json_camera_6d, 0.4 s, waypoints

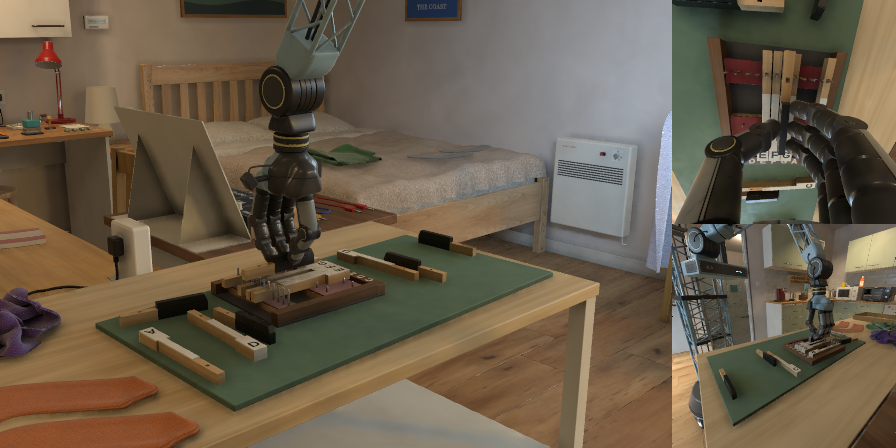R -82 43 1311, -4 95 32, -67 -26 70, 6, tips 0 -16 176, 30 15 178, 0 14 178, -30 13 178. Camera 473, 0 -97 -26
{"arm": {"position": [-0.082, 0.043, 1.311], "rotation": [-0.743, 0.185, -0.643, -0.668, -0.258, 0.698], "gripper": 0.006, "thumb": [0.000, -0.016, 0.176], "index": [0.030, 0.015, 0.178], "middle": [0.000, 0.014, 0.178], "ring": [-0.030, 0.013, 0.178]}}

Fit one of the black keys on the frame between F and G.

{"arm": {"position": [-0.082, 0.052, 1.313], "rotation": [-0.744, 0.184, -0.642, -0.667, -0.258, 0.699], "gripper": 0.000, "thumb": [0.000, -0.008, 0.172], "index": [0.030, 0.011, 0.176], "middle": [0.000, 0.008, 0.176], "ring": [-0.030, 0.008, 0.176]}}
